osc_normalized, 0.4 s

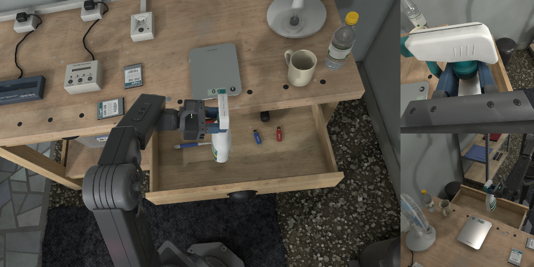R 425 152 324, 66 -69 -29, -72 -69 0, 33. Camera 182 -128 1068, 22 37 -90, 65 -75 -15

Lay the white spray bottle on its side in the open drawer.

[-0.219, -0.026, -0.215, 0.029, 0.022, 0.037, 1.00]
